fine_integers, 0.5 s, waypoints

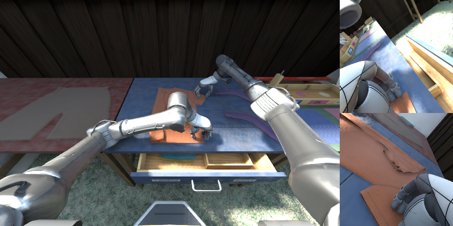R 783 -228 819, 0 2 -100, 11 99 2, 34, tips 14 26 134, 25 76 135, 7 76 135, -11 76 131. L 446 -147 819, 0 -3 -100, 0 100 -3, 30, tips 15 -27 134, 25 -73 136, 7 -73 136, -11 -75 131. Base. Head 0 45. Camera 138 -1 1302, 70 0 -71, 0 -100 0
78345,-22806,81893,-1668,-31347,-269,3388,1447,2567,13420,2505,7593,13512,680,7557,13525,-1096,7596,13120,44618,-14703,81902,-61,-31378,527,2962,1472,-2741,13447,2476,-7300,13587,653,-7346,13574,-1108,-7457,13145,0,0,0,18,7855

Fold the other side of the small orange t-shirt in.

78391,-22751,81502,-1691,-31367,-281,3214,1443,2743,13414,2506,7514,13511,680,7348,13519,-1096,7396,13120,44693,-14611,81401,-62,-31369,613,2687,1468,-3004,13434,2476,-7100,13587,653,-7146,13574,-1108,-7257,13145,5,12,-1,-11,7843
